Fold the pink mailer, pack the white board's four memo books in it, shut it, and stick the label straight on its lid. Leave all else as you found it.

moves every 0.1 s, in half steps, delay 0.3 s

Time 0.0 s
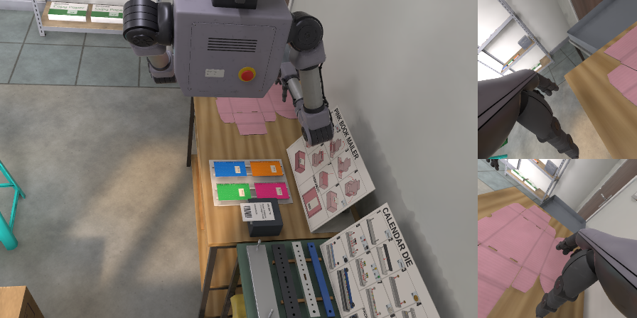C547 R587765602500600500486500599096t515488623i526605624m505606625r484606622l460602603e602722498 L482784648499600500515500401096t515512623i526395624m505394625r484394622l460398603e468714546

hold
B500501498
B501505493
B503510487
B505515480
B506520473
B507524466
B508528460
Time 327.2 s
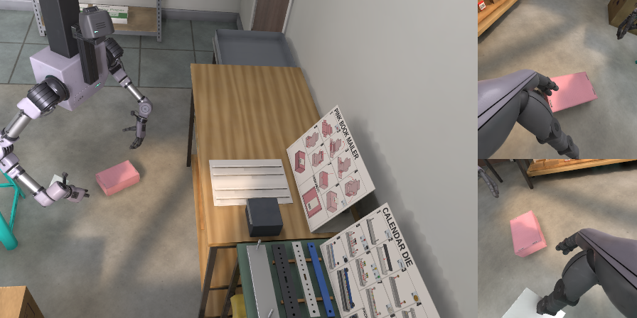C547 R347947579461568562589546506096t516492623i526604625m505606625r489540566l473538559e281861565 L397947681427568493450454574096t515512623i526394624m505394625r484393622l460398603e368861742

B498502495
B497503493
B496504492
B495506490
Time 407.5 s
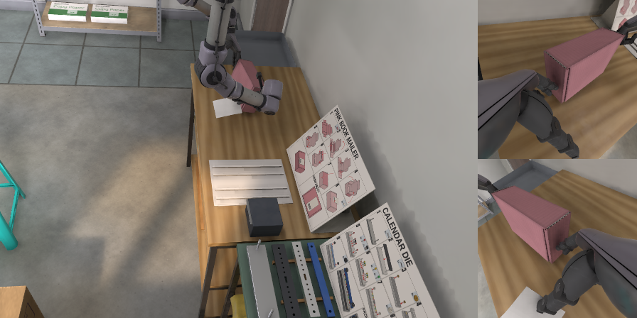C547 R551780593431570520563545563096t516493623i526604625m505606625r489540566l473538559e507700533 L526779664459570441411455509096t515512623i526393624m505394625r484393622l460399604e460695676

hold
hold
R496498511t499500501
hold
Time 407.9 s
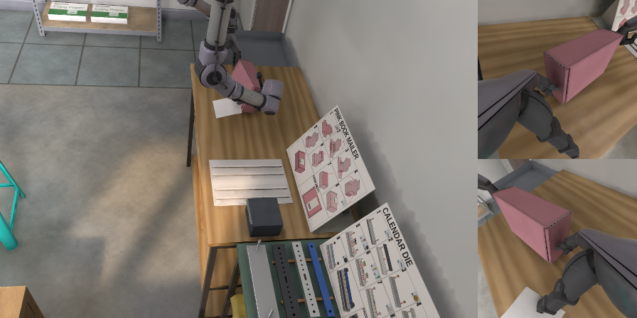C547 R551780593431570520563545563096t516493623i526605624m505606625r489540566l473538559e507700533 L526779664459570441411455509096t515512623i526395624m505394625r484393622l460399604e460695676

R496500511 L503500490
R493502510t500500499 L501502489
R493504510i501508497 L501504489
R493506510 L501506489
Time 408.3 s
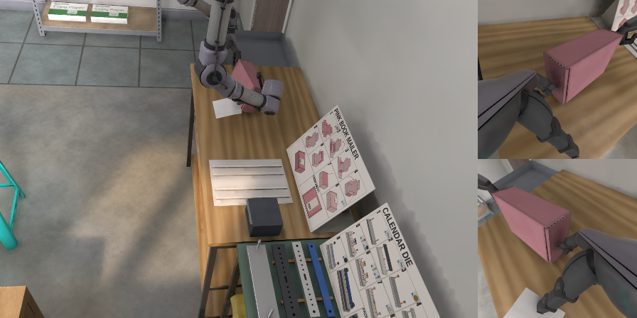C547 R551780593431570520563545563096t515492624i526605624m505606625r489540566l473538559e507700533 L526780664459570441411455509096t515512623i526395624m505394625r484393622l460399604e460695676

R496506511t501500500 L503506490
R497506510 L504506489
R499506511 L506506491i501491496
R501502512i501511495 L510502493
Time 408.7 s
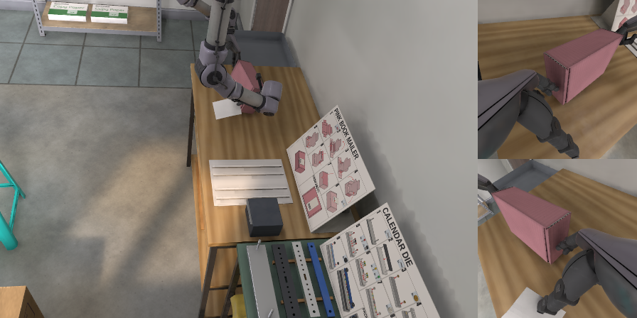C547 R551781593431570520563544563096t515493623i526604625m505606625r489540566l473538559e507700534 L526781664459570441411455509096t515512623i526396625m505394625r484393622l460399604e460695676

R505498514i501512495 L515500493i501490495
R511498514i501511495 L519498495i501489495
R512498516t499500500 L519498495i501488495
R512498516i501509497 L519498495i501487494
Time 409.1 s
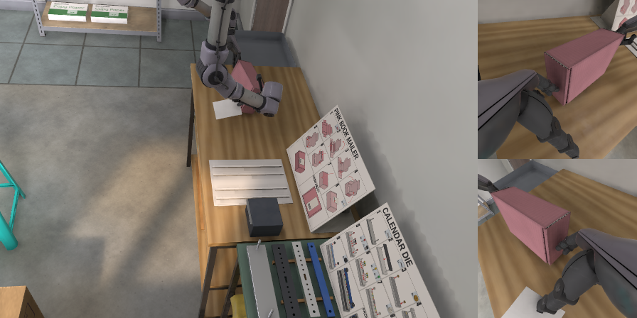C547 R552782593431570520563544564096t516493623i526604624m505606625r489540566l473538559e509701534 L527781664459570441411456510096t515512623i526398625m505394625r484393622l460399604e462696676

R511498514i501507498 L519498495
R512498516i500505499 L519498495
R512498516i500502499 L519500495i501488495
R512498516i500501500 L519500495
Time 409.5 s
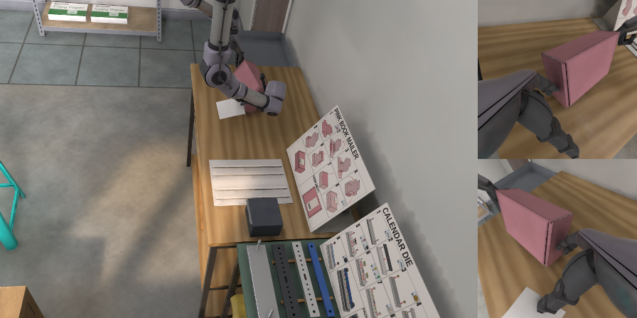C547 R556781595431570520563544564096t515493623i526604624m505606625r489540566l473538559e512701536 L531781666459570441411456509096t515512623i526396625m505394625r484393622l460399604e465696677

R512498516i500502500 L519500495
R512498516i500504499 L519500495
R510500513t501500500i501505499 L515500493i500497499
Li500500499
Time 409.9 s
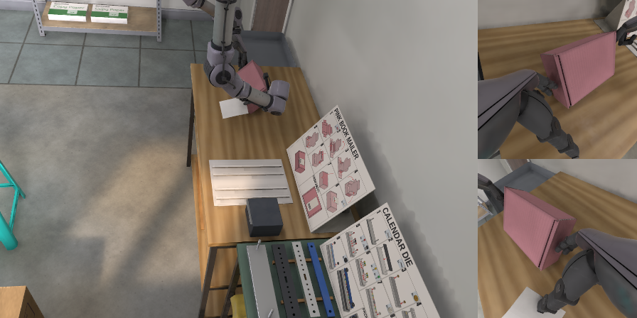C547 R559781596431570520563544564094t515493624i525596626m505606625r489540566l473538559e516701537 L534781667459570441411456509096t515512623i527388622m505394625r484393622l460399604e469697677

Rt501499500 L501500492i500501500
Rt500499500i501509498 Li500502501
Li500504502
Ri501510498 Li500504502
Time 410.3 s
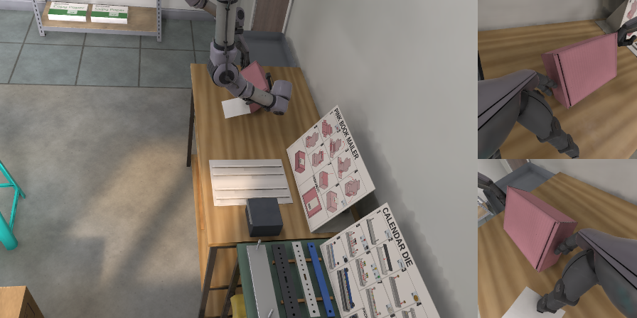C547 R561782597431569519562544564092t516493624i525593627m505606625r489540566l473538559e517701538 L536781667459570441411456509096t515512623i526389622m505394625r484393622l460399604e470697677

Li500503501
Ri501509498 Li500501500
hold
Ri501508498 Li500498499
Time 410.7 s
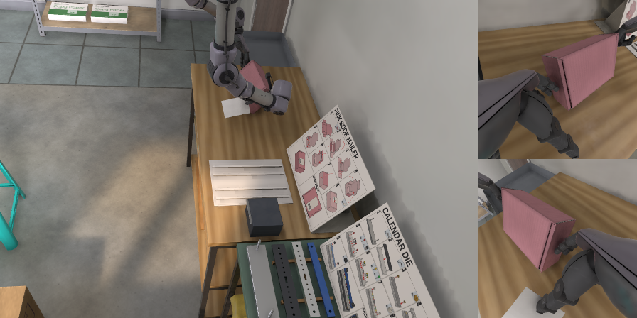C547 R561781597431569519562544564093t516492624i525594627m505606625r489540566l473538559e518701538 L536781667459570441411456510096t515512623i526397625m505394625r484393622l460399604e470697677

Rt499500500 Li500497499
Ri501508498 Li500497500
Li500497500
Li500498499
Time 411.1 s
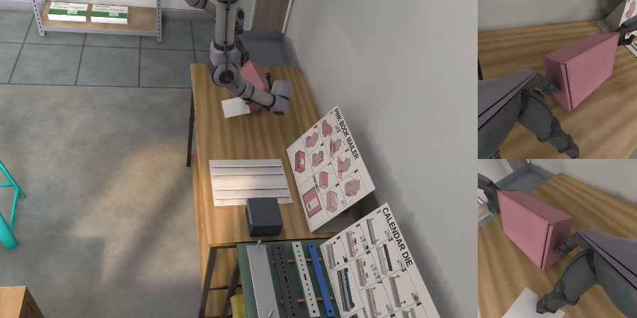C547 R561781597431569520562544564094t516492624i525596627m505606625r489540566l473538559e517701538 L536781667459569441411456510096t515512623i525402626m505394625r484393622l460399604e471697677

Li500497499
Li500496499
Li500496500
hold
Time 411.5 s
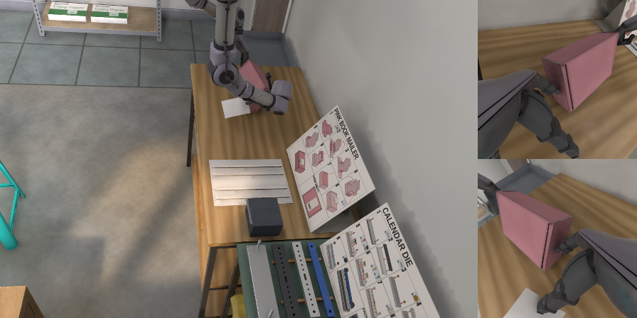C547 R561781597431569520563544564095t515492623i525598626m505606625r489540566l473538559e517701538 L536781667459569441411456510096t515512623i525405627m505394625r484393622l460399604e471697677

Ri501505499 Li501493498
Rt501500500 Li501491497
Li501489496
Li501487496
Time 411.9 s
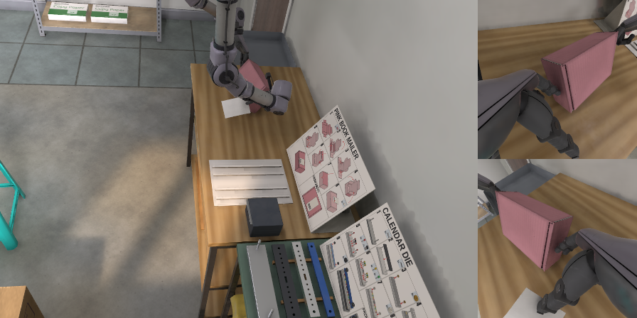C547 R561781597431569520563544564095t515492623i525598626m505606625r489540566l473538559e517701538 L536781667458569441411455510096t515512623i525406628m505394625r484393622l460399604e471697677

Ri500504499 Li502485495
Li502484494
Ri501505499 Li502484494
Ri501507498 Li502485494
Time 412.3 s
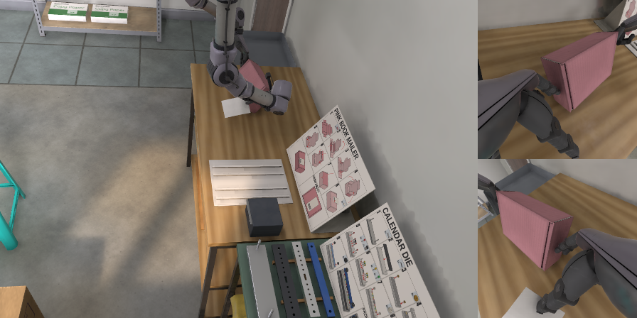C547 R561781597431569520563544564095t516492624i525597627m505606625r489540566l473538559e517701538 L536781667459569441411456510096t515512623i525404627m505394625r484393622l460399604e471697677

Li501487494
Ri501510497
Rt499500500i501508498
Ri501508498
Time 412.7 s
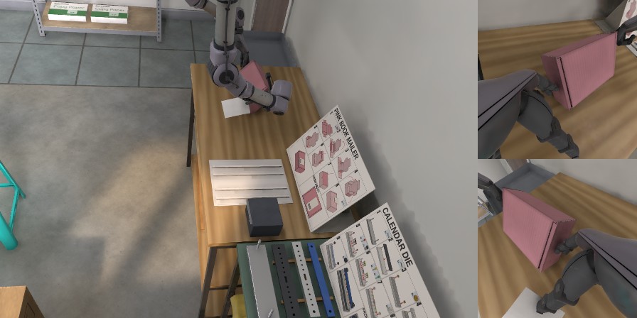C547 R561782597431570520563544564094t516492624i525595627m505606625r489540566l473538559e517701538 L536781667459569441411456510096t515512623i526394624m505394625r484393622l460399604e471697677

Ri501508498 Li501494497
hold
Ri501509498 Li501495498
Li501495498
